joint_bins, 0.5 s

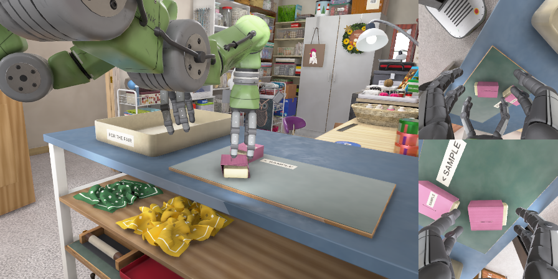R joints -28 -6 63 48 131 135 -75, 475 13 920, -1 1 -100, -61 -79 0, 100, tips 18 -58 147, 18 58 146, -18 58 146, -18 -58 147. L joints -13 -43 61 106 126 147 9, 361 108 970, 16 -13 -98, 61 79 -1, 90, tips 19 53 147, 18 -53 146, -18 -53 147, -18 53 147. Torso joints 764. Base. Camera 15 -522 1117, 54 80 -25, 83 -56 2

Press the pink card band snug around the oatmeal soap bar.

122 128 101 138 146 97 154 201 128 128 128 128 128 128 128 128 128 128 128 128 128 127 129 128 128 128 128 183 128 128 128 128 128 128 128 128 128 128 128 128 128 128 128 128
